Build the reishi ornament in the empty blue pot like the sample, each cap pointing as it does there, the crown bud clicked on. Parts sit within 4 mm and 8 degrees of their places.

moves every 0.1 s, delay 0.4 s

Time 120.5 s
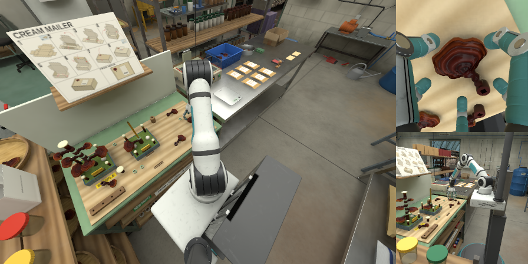C555 R492700429499600500563500422098t500443647i554482647m534546647r467546646l446482647e501567356

hold
hold
R499499499
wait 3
R501502498t500501500i498501500m499499500r501499500l501501500
R501506498500500499500t500505499i493502499m496494499r504494499l507502499
R501511498t500501500i499500500m499499500r501499500l501500500
R500514499t500503500i496501500m497496500r502496500l504501500
R500513499t500507499i491503499m494492499r505492499l509503499
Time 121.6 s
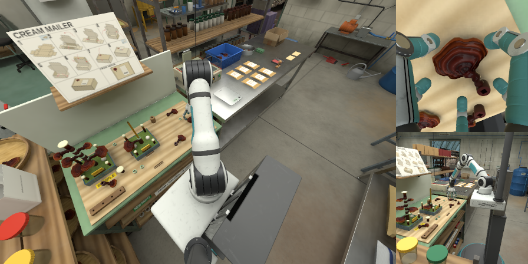C555 R492701429499600500563501422098t500443647i554482647m534546647r467546646l446483647e501567356

R500509499t500503500i497501500m498497500r502497500l503501500
Rt500505500i496502500m498497500r503497500l504502500
R501501498t500506501i501500501m497497501r503497501l499500501
Rt500509500m495493500r505493500
Rt500510500m494491500r506491500
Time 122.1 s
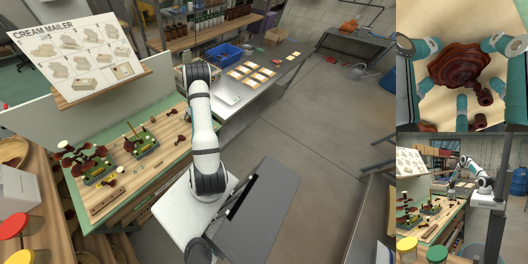C555 R492707429500600500563500422081t500450646i546485646m528539646r472539646l454485646e501571359

Rt500504500m493490500r507491500
Rt500498500m493491500r507491500
Rt500503499i494502499m498498499r501498499l507501499
Rt500506498i491503498m498498497r501498498l510502498
hold
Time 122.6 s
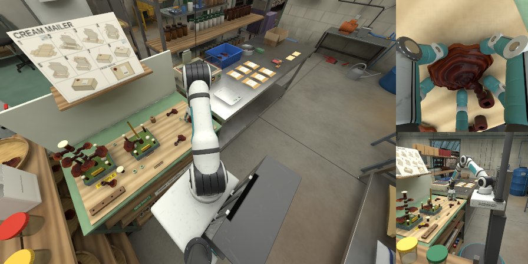C555 R492707429500600500563500422062t500459647i547485647m522531647r478531646l452486647e501571359

Rt500506499i491502498m499498498r502498499l510502498
Ri490502498m499497499r502498499l510502498
Rt500504499i488502498m498497499r502497499l511502498
Rt500505499i487502498m497496499r503496499l513503498
R500499498t500506498i486503497m497495498r503495498l514503497
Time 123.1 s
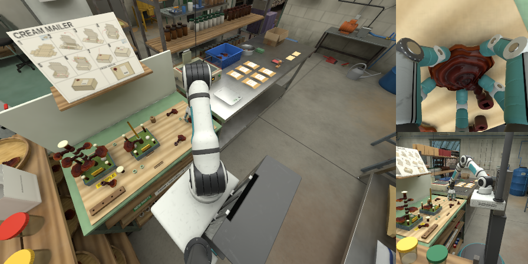C555 R492707429500600500563500422051t500463645i545487646m518526644r481526645l455487646e501571359

Rt500507498i485503496m497494498r504495498l515503497
Rt500508498i483503496m496494498r504494498
Rt500508497r504494497
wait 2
R499494499500499500500
R497488498500497500500i483503495m498493497l515501496
R494479496501488501500m497494497l515503496
R492473494501479501500
